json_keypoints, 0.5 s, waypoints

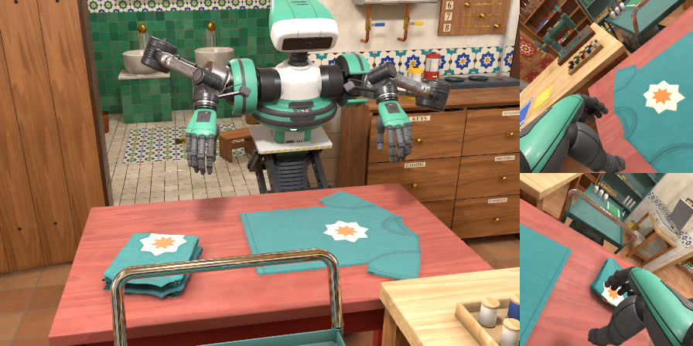R 560 -375 193, 0 0 -100, 96 -28 0, 76, tips 15 3 125, 21 92 126, 4 95 125, -12 92 122, -28 92 108. L 576 111 186, 0 0 -100, -100 3 0, 78, tips 15 -1 125, 21 -93 126, 4 -94 126, -12 -92 122, -27 -95 107. Base. Camera 1802 -507 644, -91 19 -36, 21 98 -1
{"right": {"points": [560.0, -374.9, 313.0, 514.3, -361.8, 192.7, 606.6, -388.8, 193.2], "thumb": [15.2, 2.8, 124.6], "index": [21.0, 92.4, 125.5], "middle": [4.1, 95.4, 125.2], "ring": [-12.3, 91.9, 121.6], "little": [-27.6, 92.2, 108.2]}, "left": {"points": [576.0, 110.4, 305.7, 526.9, 112.3, 185.8, 624.7, 109.0, 185.6], "thumb": [15.4, -1.0, 124.8], "index": [20.9, -93.5, 125.7], "middle": [4.1, -94.3, 125.6], "ring": [-12.3, -92.0, 121.5], "little": [-27.4, -94.6, 107.2]}, "base": [0.0, 0.0, 0.000]}

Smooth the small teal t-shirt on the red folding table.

{"right": {"points": [559.2, -315.2, 269.2, 519.7, -309.0, 148.8, 601.4, -321.1, 149.7], "thumb": [15.1, 7.5, 124.7], "index": [20.9, 84.3, 125.4], "middle": [4.1, 85.8, 125.2], "ring": [-12.3, 85.8, 121.6], "little": [-27.8, 87.9, 109.3]}, "left": {"points": [581.3, 103.4, 251.7, 539.3, 105.6, 131.6, 624.0, 101.8, 131.8], "thumb": [15.4, -6.2, 124.7], "index": [20.9, -87.8, 125.8], "middle": [4.2, -84.3, 125.6], "ring": [-12.3, -84.3, 121.5], "little": [-27.7, -86.3, 108.8]}}
